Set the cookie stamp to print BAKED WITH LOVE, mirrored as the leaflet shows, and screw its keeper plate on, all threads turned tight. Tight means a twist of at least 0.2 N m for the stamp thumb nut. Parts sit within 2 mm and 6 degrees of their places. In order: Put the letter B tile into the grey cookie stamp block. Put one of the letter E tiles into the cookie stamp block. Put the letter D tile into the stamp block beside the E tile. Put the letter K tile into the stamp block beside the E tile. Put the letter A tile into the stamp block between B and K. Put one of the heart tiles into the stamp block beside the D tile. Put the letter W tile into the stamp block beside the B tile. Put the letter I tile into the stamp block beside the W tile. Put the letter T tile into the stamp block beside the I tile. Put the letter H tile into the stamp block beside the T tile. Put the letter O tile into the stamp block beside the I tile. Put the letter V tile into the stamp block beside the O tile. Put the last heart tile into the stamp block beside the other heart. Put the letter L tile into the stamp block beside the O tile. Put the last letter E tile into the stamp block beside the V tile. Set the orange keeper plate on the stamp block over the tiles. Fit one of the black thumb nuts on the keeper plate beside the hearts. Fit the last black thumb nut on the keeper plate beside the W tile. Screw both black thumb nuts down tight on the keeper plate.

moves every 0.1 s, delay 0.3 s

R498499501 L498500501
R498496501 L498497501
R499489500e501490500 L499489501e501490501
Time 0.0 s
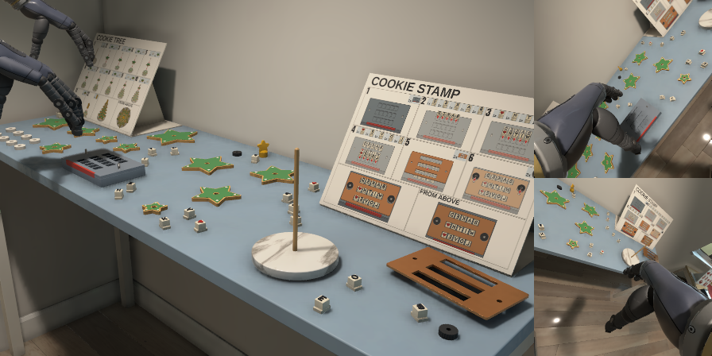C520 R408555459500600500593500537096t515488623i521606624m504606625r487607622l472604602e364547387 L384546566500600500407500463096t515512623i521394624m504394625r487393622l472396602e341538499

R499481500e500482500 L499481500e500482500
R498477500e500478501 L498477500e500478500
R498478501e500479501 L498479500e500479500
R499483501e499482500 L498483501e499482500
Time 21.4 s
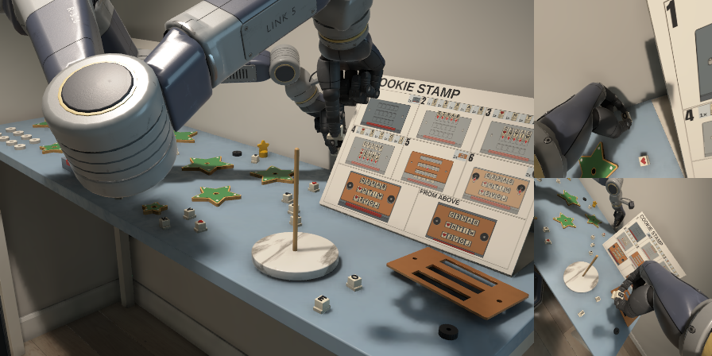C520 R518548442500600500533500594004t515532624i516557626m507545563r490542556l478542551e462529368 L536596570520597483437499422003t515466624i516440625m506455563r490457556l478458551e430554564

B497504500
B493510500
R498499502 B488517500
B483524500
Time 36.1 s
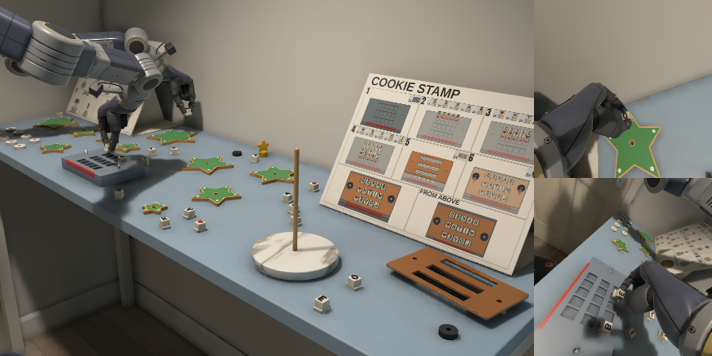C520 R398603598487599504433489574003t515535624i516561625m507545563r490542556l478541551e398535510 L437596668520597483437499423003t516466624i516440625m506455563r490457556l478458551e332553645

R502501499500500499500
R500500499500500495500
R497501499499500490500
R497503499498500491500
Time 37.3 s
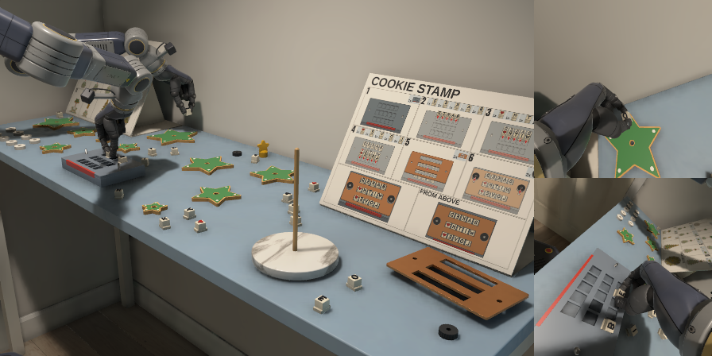C520 R398606598500600502432499574003t515536624i515561625m507545563r490542556l478541551e399534509 L437596668520597483437499423003t516466624i516440625m506455563r490457556l478458551e332553645

R498497500t500498500i500503500 L492453489500501501500
R499493499t500497500i500504500 L483461474500502502500
R499488499t500490500i500508500m500500502r500499502l500499501 L474474459500502502500e490507497
R499482499t500489500i500508500m500498506r500500504l501497503 L468487450501502503500e486513492
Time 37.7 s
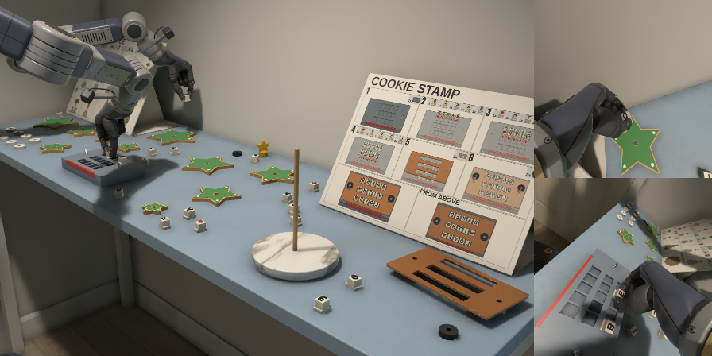C520 R397606598500600502432499574006t515533625i515563625m507545563r490542556l478541551e399533509 L436580666520597483436499423003t516466624i516440625m506455563r490457556l478458551e332550647

R500479497500501500500i500505500m500498507r500499503l501498505 L466496447501503503500e486516487
R503482490499508500500m499499507r500499506l500499503 L466500447500503504500e487517484
R508486482500518500500t500499500m499500505l500500502 L466501447500503504500e489515483
R515492472500529500500r500500504l500500502 L466501446500503504500e490514483
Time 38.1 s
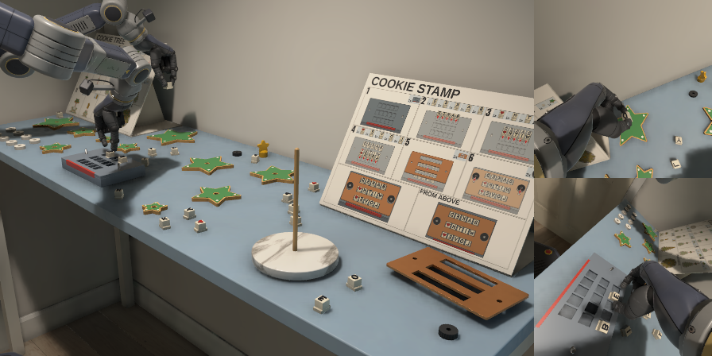C520 R397601598500600502432499574019t515524625i515571625m507544567r490541559l478539553e400531508 L425573650517597484434499425003t516466624i516440625m506455563r490457556l478458551e328554646

R519496463500537500500m500500502r500500502 L466500446500503503500e492513483
R520499460500541500500r500500502l501500502 L467500447501503503500e494511482
R519500460500541500500l501500502e491491452 L467503449501503504500e495510482
R519499462500541501500e482505457 L470514454500503503500e488512478
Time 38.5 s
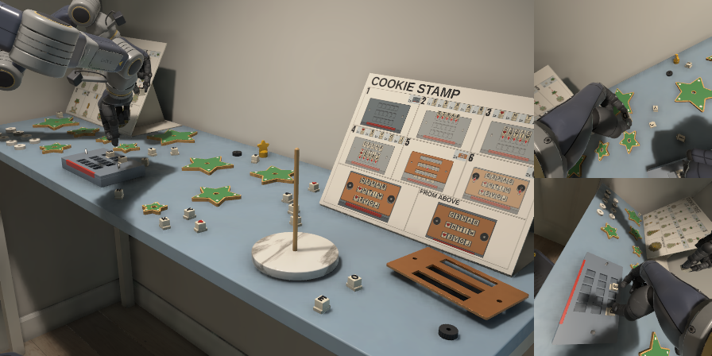C520 R404596587501600501467499594021t515522625i515572625m506543573r490540565l478539557e402527489 L409573625511598484431496428003t516466624i516440625m506455563r490457556l478458551e320563636

R518499463500541501500e475518462 L474527460500502503500e477515472
R518500465499539500500l500500501e473523470 L482536474e470514468
R518500467499536500500 L491541488e465512464
R518500468499535500500 L496541497500501501500e468509463
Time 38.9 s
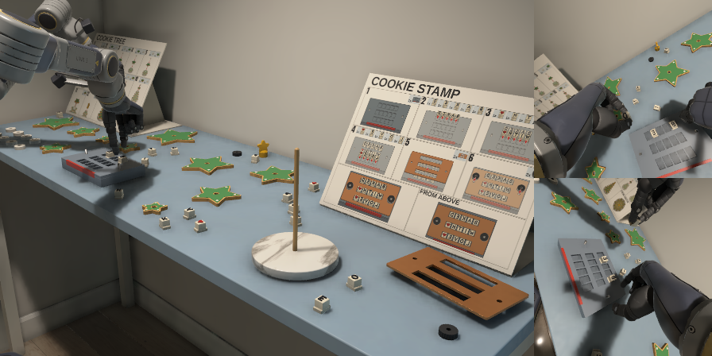C520 R412596570500600501528499596021t515522625i515572625m506543574r490540566l479539559e394528468 L396579605507599485429494430003t516466624i516440625m506455563r490457556l478458551e314568626

R519500465499538500500 L499536499e479504481
R521500461499542500500 L500527499e489499504
R522501459499544500500 L498514500e495498510
R522501459499544500500 L498504501e498500504
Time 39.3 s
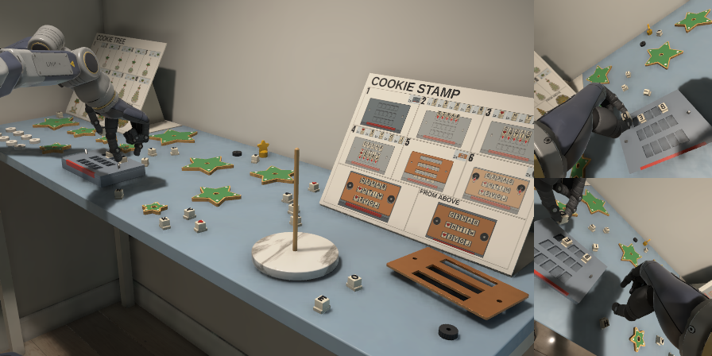C520 R420595555500600501574499567021t515522625i515572625m506543574r490540566l479539560e382539460 L394596602505599485428493431003t516466624i516440625m506455563r490457556l478458551e301572613

R521501459499544501500 Le499501500
R521500459499544501500
R521501459499543501500
R521502459499543501500e506507518
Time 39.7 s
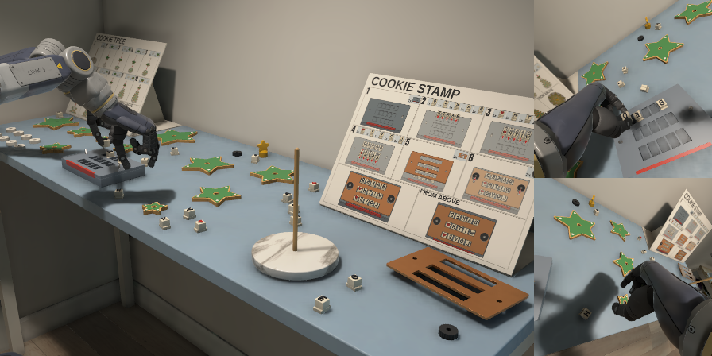C520 R430595537500600501600499508021t515522625i515572625m506543574r490540566l479539560e372550462 L394600602505599485428493431003t516466624i516440625m506455563r490457556l478458551e300571615

R520502459499544501500e512502518
R520504460499543501500e514501518
R517515464499538501500e512501518
R513524472499530501500
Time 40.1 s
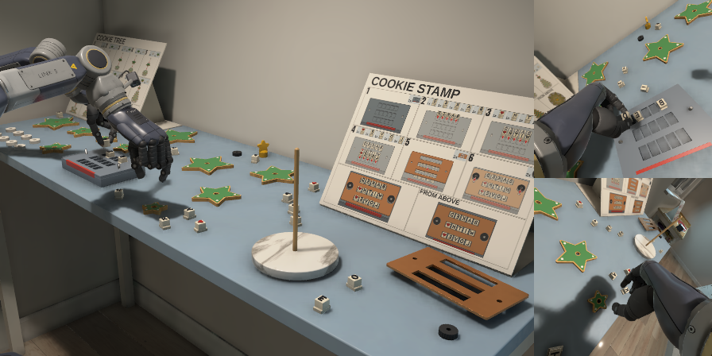C520 R440595519500600501584500446021t515522625i515572625m506543574r490540566l479539560e373553468 L394600602505599485428493431003t516466624i516440625m506455563r490457556l478458551e300571615

R506528485499517500500
R501525496
R498514500
hold
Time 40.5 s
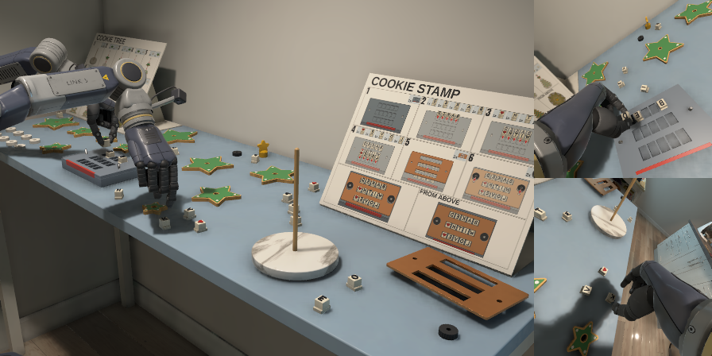C520 R446605507500600501553501415021t515522625i515572625m506543574r490540566l479539560e375555475 L394600602505599485428493431003t516466624i516440625m506455563r490457556l478458551e300572615

hold
hold
hold
hold
R499499501
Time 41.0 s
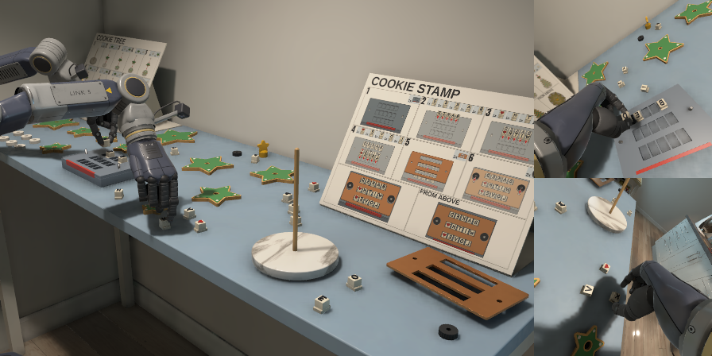C520 R446608507500600500552500415021t515522625i515572625m506543574r490540566l479539560e375556476 L394600602505599485428493431003t516466624i516440625m506455563r490457556l478458551e300572615

L498500500
hold
L499500500
L499500500
L498502500
L498509500501502500500
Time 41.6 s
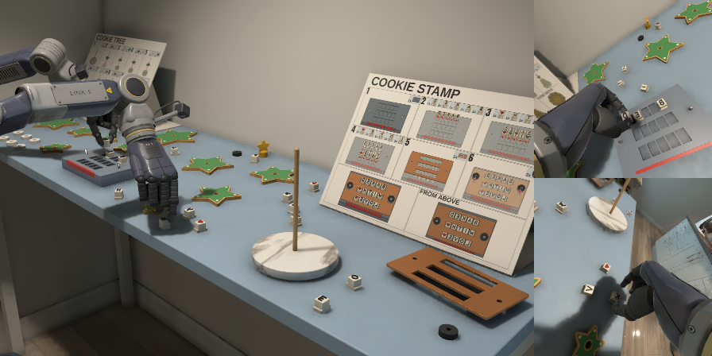C520 R446608507500600500552500415021t515522625i515572625m506543574r490540566l479539560e375556476 L394600602505599485428493431003t516466624i516440625m506455563r490457556l478458551e300571615

L497514499502503501500
L498511499
L499507500
L501503500
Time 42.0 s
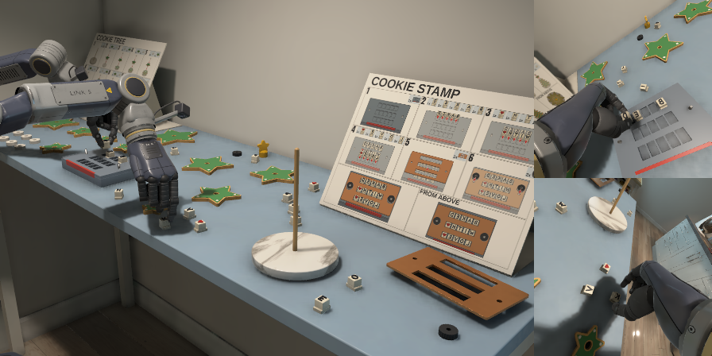C520 R446608507500600500552500415021t515522625i515572625m506543574r490540566l479539560e375556476 L394602602505599486427494432003t516466624i516440625m506455563r490457556l478458551e300571619

L503500500500500498500
L500500500499500493500
L496502501498500490500
L495504502498500492500
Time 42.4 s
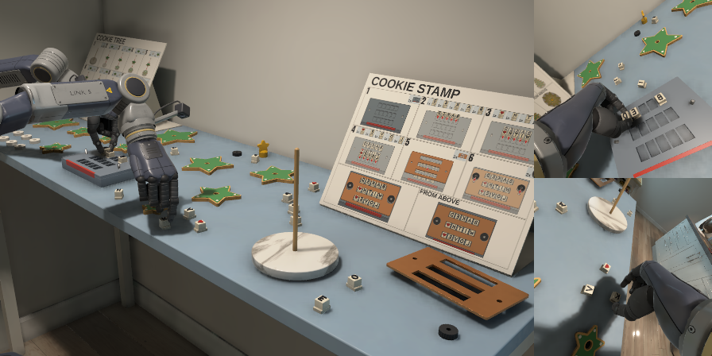C520 R446608507500600500552500415021t515522625i515572625m506543574r490540566l479539560e375556476 L394605602504599486426494433003t516466624i516440625m506455563r490457556l478458551e300571619

L496504501498500495500
R500500500
L498501499
hold
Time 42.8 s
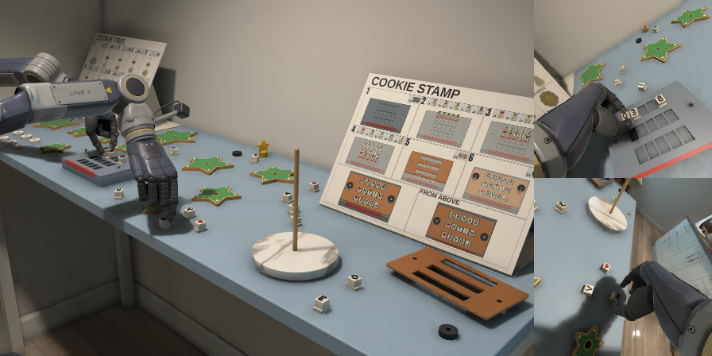C520 R446608508500600500552500415021t515522625i515572625m506543574r490540566l479539560e375556476 L393606602515598484426501433003t516466624i516441625m506455563r490457556l478458551e296567631

hold
R499506500t500506500i500496500 L499501500t501490497i501511497
R499512500 Lt500498499i500503499
R498510500t500506500i500496500 L500500501t500501500i500499500
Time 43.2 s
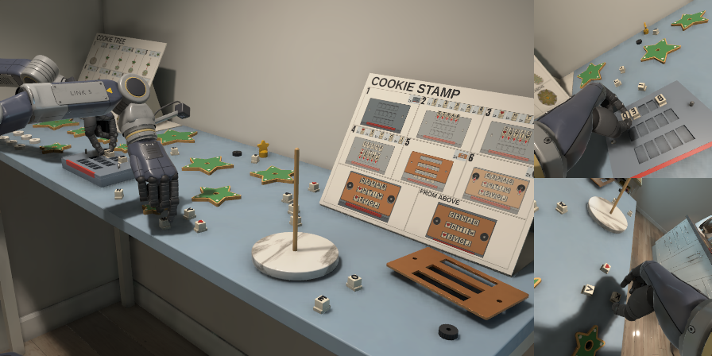C520 R446608508500600500552500415021t515522625i515572625m506543574r490540566l479539560e375555476 L393606602516597484426501433003t516466624i516440625m506455563r490457556l478458551e296566631

R499504500t500505500i500496500 L500498501t500502500i500498500
R499501500t500505500i500496500 L499494500t500503500i500497500
Rt500504500i500495500 L499489500t500505500i500495500m500500501r500500501l500500501
Rt500505500i500495500 L499483500t500510500i500491500m500501505r500500503l501502503
